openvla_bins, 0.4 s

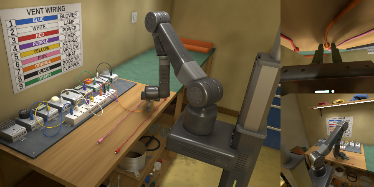R 63 33 1502, 2 17 99, -99 -10 4, 19. Base. Camera 695, 7 -90 -43

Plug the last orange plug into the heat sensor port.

128 122 125 128 128 128 0 128 128 128
